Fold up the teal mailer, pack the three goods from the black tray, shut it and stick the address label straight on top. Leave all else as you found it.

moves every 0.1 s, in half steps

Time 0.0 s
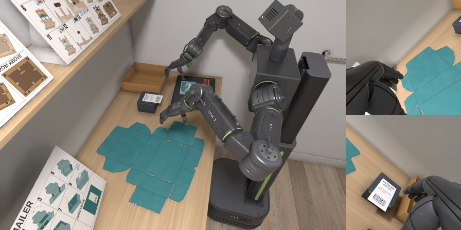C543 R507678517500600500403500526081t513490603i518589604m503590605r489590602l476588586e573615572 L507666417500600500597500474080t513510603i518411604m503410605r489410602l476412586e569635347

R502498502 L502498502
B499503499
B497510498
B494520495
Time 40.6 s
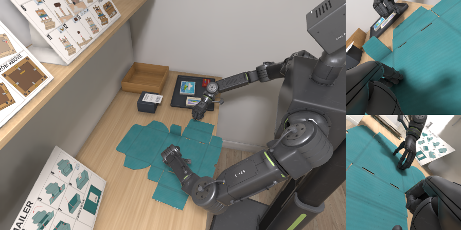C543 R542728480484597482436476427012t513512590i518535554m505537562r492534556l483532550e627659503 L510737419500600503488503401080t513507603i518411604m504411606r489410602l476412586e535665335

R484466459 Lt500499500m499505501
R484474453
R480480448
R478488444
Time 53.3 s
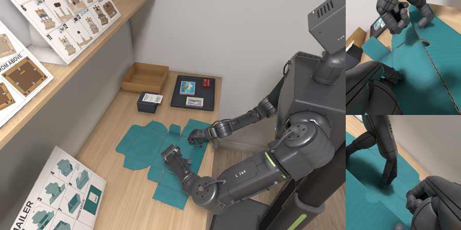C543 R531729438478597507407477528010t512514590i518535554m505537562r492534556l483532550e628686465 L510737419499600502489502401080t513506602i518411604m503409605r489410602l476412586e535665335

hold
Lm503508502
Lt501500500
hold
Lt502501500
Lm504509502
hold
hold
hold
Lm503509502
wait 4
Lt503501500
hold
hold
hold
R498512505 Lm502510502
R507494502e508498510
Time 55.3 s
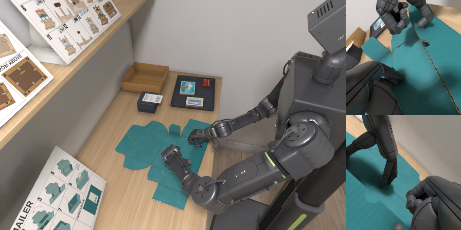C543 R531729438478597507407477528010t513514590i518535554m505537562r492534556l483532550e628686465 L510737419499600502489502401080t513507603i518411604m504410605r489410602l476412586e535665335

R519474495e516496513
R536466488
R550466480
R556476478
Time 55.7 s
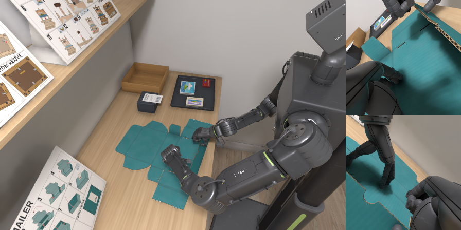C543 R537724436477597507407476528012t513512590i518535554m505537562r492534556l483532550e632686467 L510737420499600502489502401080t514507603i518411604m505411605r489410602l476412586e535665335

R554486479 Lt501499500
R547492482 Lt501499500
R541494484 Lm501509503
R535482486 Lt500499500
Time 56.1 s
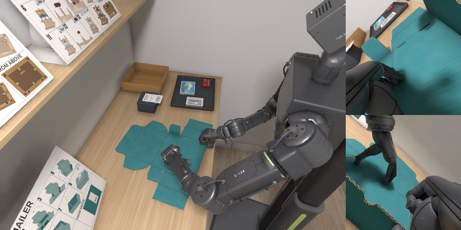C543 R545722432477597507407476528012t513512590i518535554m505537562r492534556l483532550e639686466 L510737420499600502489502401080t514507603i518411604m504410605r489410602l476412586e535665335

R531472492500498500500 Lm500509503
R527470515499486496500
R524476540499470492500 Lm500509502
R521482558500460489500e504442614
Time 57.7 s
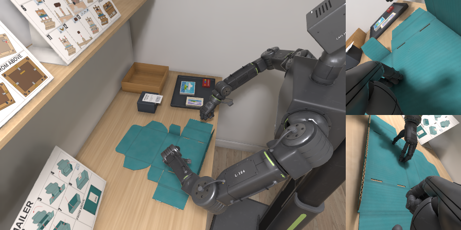C543 R552722476500600500418500442011t513512590i518535554m505537562r492534556l483532550e633644512 L510737420499600503488503401080t513507602i518411604m503411605r489410602l476412586e535665335

R469554579507458491500
R463574559507462491500
R461588539506470493500
R473580519505482496500
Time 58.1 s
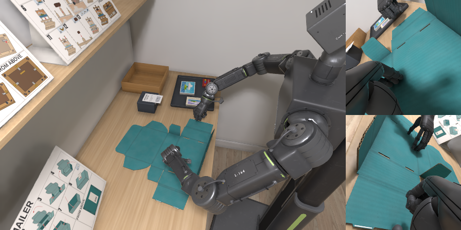C543 R546735487505600504432506427011t513512590i518535554m505537562r492534556l483532550e622650509 L510737420499600503488503401080t513508602i518411604m504411605r489410602l476412586e535665335

R488558507
R496536501
R499524498 Lm500506502
hold
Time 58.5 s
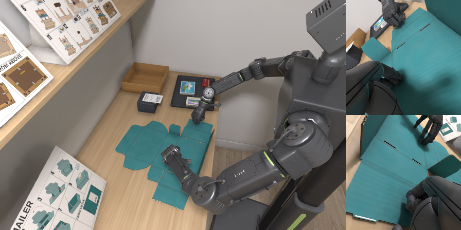C543 R545741487505600505434507425011t513512590i518535554m505537562r492534556l483532550e618655505 L510737420499600503488503401080t513507602i518411604m503411605r489410602l476412586e535665335

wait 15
Lm501506502
hold
hold
Lt501500501
hold
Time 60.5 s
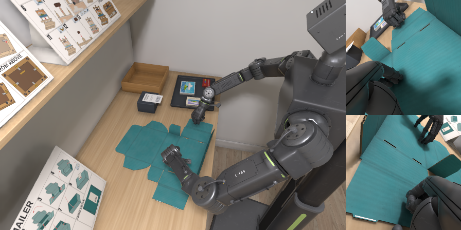C543 R545741487505600506433507426011t513512590i518535554m505537562r492534556l483532550e617655505 L510737420499600503489503401080t513507603i518411604m503411605r489410602l476412586e535665335

hold
hold
Lt501500500
hold
Lm501505502
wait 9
Lm500504501
hold
hold
hold
hold
hold
Lt502500500m501504502
hold
hold
hold
hold
Lm500504503
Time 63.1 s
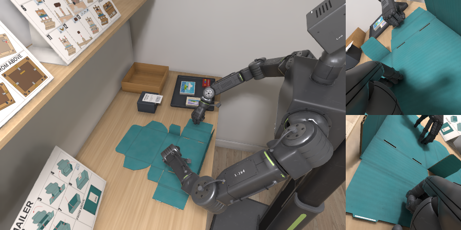C543 R545741487505600506433507426011t513512590i518535554m505537562r492534556l483532550e617655505 L510737420499600502488502401080t513507603i518411604m504410605r489410602l476412586e535665335

hold
hold
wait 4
Lm500504501
R497504499500498500500
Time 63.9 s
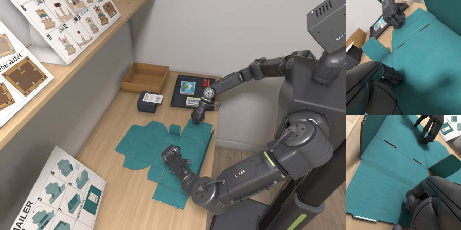C543 R545741487505600506434507426012t513512590i518535554m505537562r492534556l483532550e617655505 L510737419499600503488503401080t514507603i518411604m503410606r489410602l476412586e535665335

R488504496500496500500
R483506494
R484506491
R490506491
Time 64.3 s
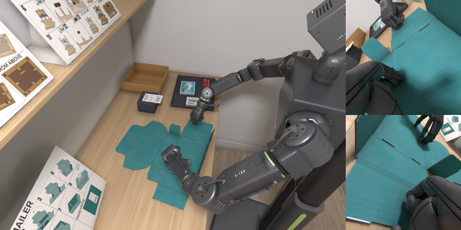C543 R543741487505600506435508425013t515511591i518535554m505537562r492534556l483532550e615656504 L510737419499600502488502401080t513507603i518411604m503410605r489410602l476412586e535665335

R494506490498498501500
R494506490 Lm501504502
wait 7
Lm502503502
hold
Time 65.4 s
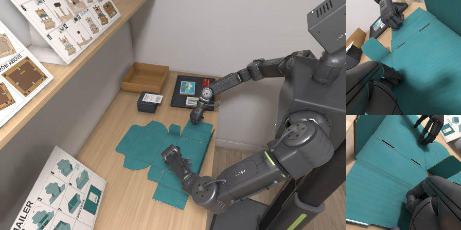C543 R542741487505600506435508424015t515509591i518535554m505537562r492534556l483532550e615656504 L510737419499600503489502401080t513507603i518411604m503410605r489410602l476412586e535665335

hold
hold
Lt502500500
hold
hold
hold
hold
hold
Lm501503501
hold
hold
hold
hold
Lt503500500
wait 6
Lm502504502
R497506493496500501500
R497504493488500509500
R498500494477500518500
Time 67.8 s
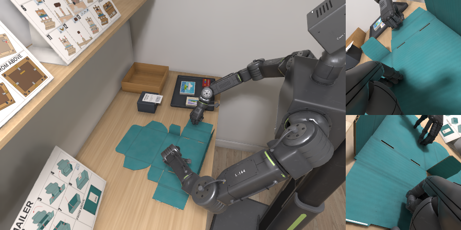C543 R542741487504600504435506424015t515509591i518535554m505537562r492534556l483532550e615656504 L510737419499600502488502401080t514507603i518411604m504410605r489410602l476412586e535665335

R498496494469500525500
R499492496466500528500
R498490494472500526500
R498490494478500519500
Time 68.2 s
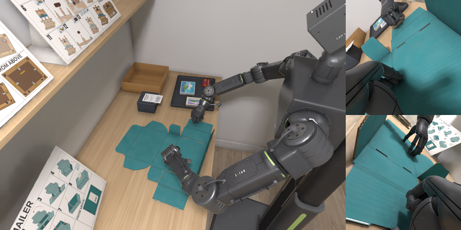C543 R542739486490599487436484425015t514509591i518535554m505537562r492534556l483532550e621660502 L510737420499600502489502401080t514507603i518411604m504411605r489410602l476412586e535665335

R495486493
R495484491 Lm501503503
R496486491497500503500 Lt502499500
Lm500503503
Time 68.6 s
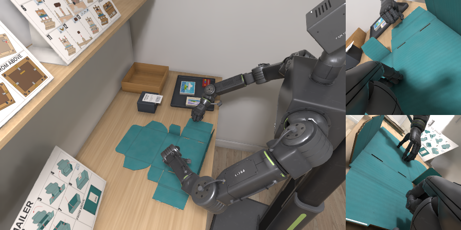C543 R542737486485597482437477426015t512509592i518535554m505537562r492534556l483532550e622661501 L510737420499600503489503401080t515507603i518411604m504411606r489410602l476412586e535665334

Lm500502502
Lt499500500
hold
Lm501502501
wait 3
Lt499499500m501501501
hold
Lt498499500
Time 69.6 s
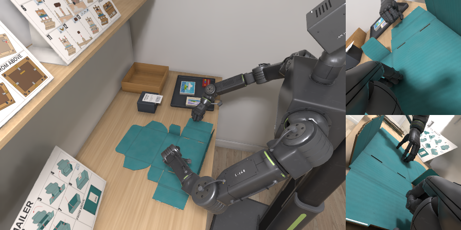C543 R542737486484597482437476426015t512509592i518535554m505537562r492534556l483532550e622661501 L510737420499600503489502401080t515507603i518411604m503411605r489410602l476412586e535665334

hold
hold
hold
Lt497500500
Lm501501501
hold
Lt497499500
hold
hold
Lt496499500
Lm501500502
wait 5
Lt497499500
hold
hold
hold
hold
R496490491
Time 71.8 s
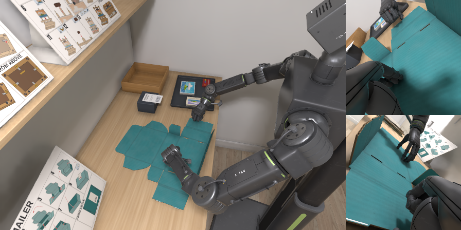C543 R542737486484597482437476426015t512509592i518535554m505537562r492534556l483532550e622661501 L510737419499600503489502401080t514507603i518411604m503410605r489410602l476412586e535665334

R496480489
R493472483e504482516
R492466480
R489462472
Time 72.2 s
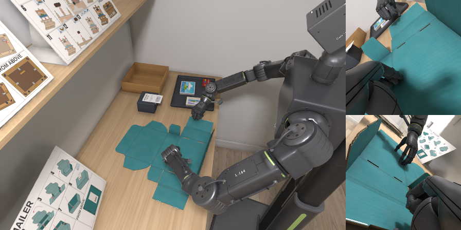C543 R542732485484597482437476426015t512508592i518535554m505537562r492534556l483532550e623658504 L510737420499600503489503401080t513507603i518411604m503411605r489410602l476412586e535665334

R487460466 Lt497499500m502500501
R484460459
R482464453 Lm502499501
R479470446
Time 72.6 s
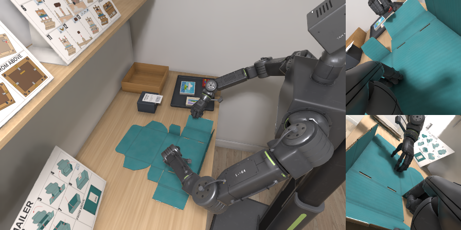C543 R540725480484597483437477426015t512509591i518535554m505537562r492534556l483532550e624655506 L510737419499600503489502401080t513507603i518411604m503411605r489410602l476412586e535665334

R477478440
R477488436
R477498436
R476508439
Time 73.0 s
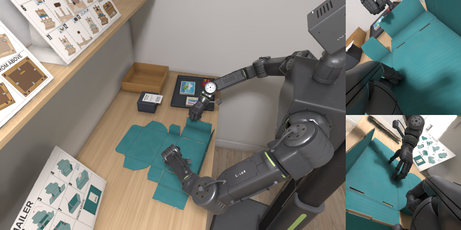C543 R536721470485597482437477426010t513513590i518535554m505537562r492534556l483532550e622654506 L510737419499600502489502401080t513506603i518411604m503410605r489410602l476412586e535665335

R476518439
R477526440e469520480
R479532446 Lt498501500m502501501
R481538452
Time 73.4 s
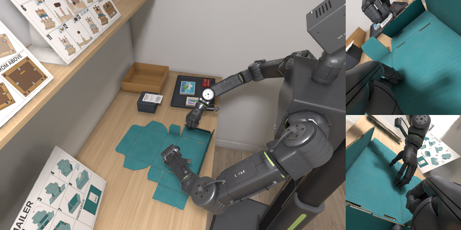C543 R532726461485597482437476426011t513512590i518535554m505537562r492534556l483532550e617657503 L510737419499600502489502401080t513506603i518411604m504410605r489410602l476412586e535665335

R485538456 Lt498500500
R491530471
R496516484
hold
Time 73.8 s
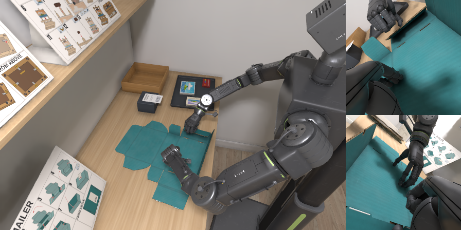C543 R531730456484597481437476426011t513512590i518535554m505537562r492534556l483532550e614661500 L510737419499600502489502401080t513506603i518411604m504410605r489410602l476412586e535665335

R501498502 Lm501501502
R507480517
R512464532
R512458536
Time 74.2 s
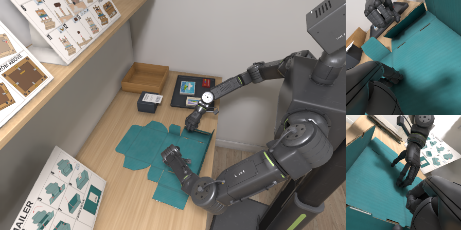C543 R532727460484597482437476426011t513512590i518535554m505537562r492534556l483532550e616659502 L510737419499600503489502401080t513506603i518411604m504410605r489410602l476412586e535665335

R512462532
R515456537 Lm501501501
R519450542501502497500
R527456524504516494500
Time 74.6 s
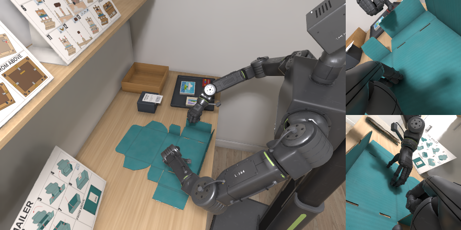C543 R535719466484597483436477427011t513512590i518535554m505537562r492534556l483532550e620654506 L510737419499600502489502401080t513506603i518411604m504410605r489410602l476412586e535665335

R532472494507530491500
R538482472507540491500
R542484460507542491500
R549484460505544490500 Lm500501501
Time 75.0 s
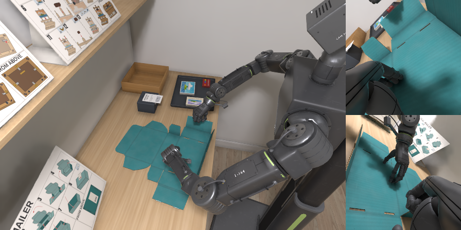C543 R542716462488599491420484442011t513512590i518535554m505537562r492534556l483532550e625648510 L510737419499600502489502401080t513506603i518411604m504410605r489410602l476412586e535665335

R554486462505546490500
R560490468505546492500
R567494474505548492500
R573498478503548492500
